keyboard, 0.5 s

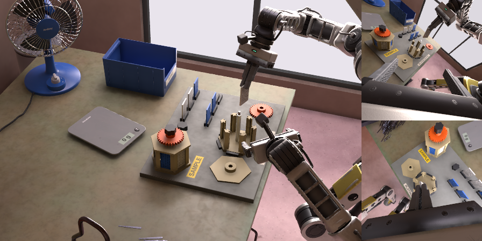R 191 1065 1496, -33 87 -37, -75 -1 66, 3. L 218 1020 1185, -7 50 87, 96 -21 20, 110. Base. Camera 2006, 0 63 78, 100 1 0

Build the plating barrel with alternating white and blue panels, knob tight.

R> d13 f52 s42 e6 x3
